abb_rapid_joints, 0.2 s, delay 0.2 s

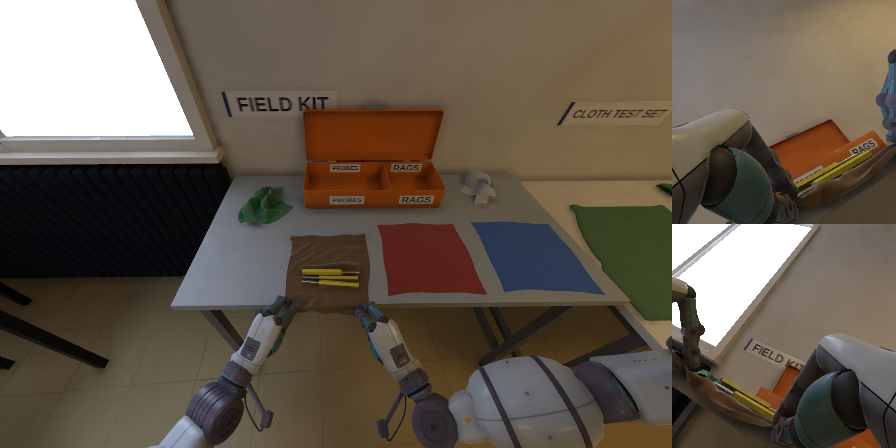R joints 71 53 -119 124 -80 -76 120, 475 -68 830, 79 38 -48, 43 21 88, 0, tips 20 49 154, 26 64 155, 6 61 155. L joints -6 31 -17 123 33 15 -16, 489 117 833, 80 -38 -47, -43 19 -88, 0, tips 21 -48 155, 30 -66 156, 6 -62 155. Torso joints 482. Base. Head 0 45. Camera 196 0 1448, 71 0 -71, 0 -100 0
T_ROB_R: MoveAbsJ [70.9,52.8,-118.9,124.4,-80.3,-76.3,120.3], vmax, fine, tool0;
T_ROB_R: g_MoveTo 0.0;
T_ROB_R: Set_thumb [19.6,49.2,154.3];
T_ROB_R: Set_index [25.6,63.5,154.8];
T_ROB_R: Set_middle [6.1,61.5,154.6];
T_ROB_L: MoveAbsJ [-6.5,30.9,-16.7,123.3,33.5,14.5,-16.3], vmax, fine, tool0;
T_ROB_L: g_MoveTo 0.0;
T_ROB_L: Set_thumb [20.8,-47.8,154.6];
T_ROB_L: Set_index [30.3,-65.8,155.9];
T_ROB_L: Set_middle [5.6,-61.6,155.3];
Set_torso [482.1];
Set_base [0.0,0.0,0.0];
Set_head [0.1,45.1];

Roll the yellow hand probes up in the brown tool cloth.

T_ROB_R: MoveAbsJ [71.1,53.1,-118.9,124.8,-79.7,-75.9,120.2], vmax, fine, tool0;
T_ROB_R: Set_thumb [24.3,76.7,143.6];
T_ROB_R: Set_index [28.3,44.7,147.6];
T_ROB_R: Set_middle [6.7,54.2,150.8];
T_ROB_L: MoveAbsJ [-6.8,30.5,-16.0,124.2,33.7,12.5,-16.6], vmax, fine, tool0;
T_ROB_L: Set_thumb [23.8,-77.7,143.4];
T_ROB_L: Set_index [29.1,-47.4,147.8];
T_ROB_L: Set_middle [6.5,-52.9,150.1];
Set_base [-0.1,0.0,0.0];
